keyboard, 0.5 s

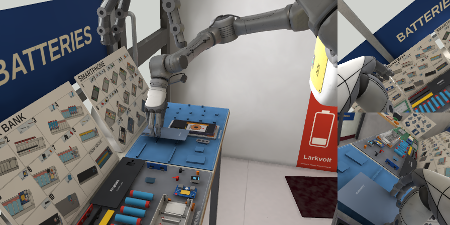R -40 556 1031, 1 100 -1, -27 -1 -96, 59, tips 13 14 134, 26 88 135, 7 91 136, -11 45 62. L -38 118 541, 0 100 0, 96 0 -27, 104, tips 9 10 133, 25 -112 135, 6 -113 135, -11 -113 131. Base. Camera 1464, 0 43 90, 100 1 0

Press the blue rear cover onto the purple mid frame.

R> d70 r5 w45 x15
